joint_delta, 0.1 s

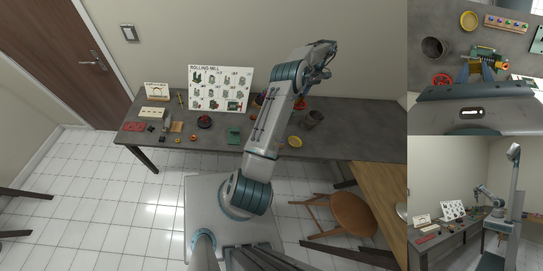R joints 24 59 -40 50 22 88 -58, 531 -432 1044, -24 0 -97, -9 100 2, 28. Torso joints 568. Base. Camera -7 144 1565, 53 -4 -85, -8 -100 0

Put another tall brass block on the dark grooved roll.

R525546490423521555629473 B500500500
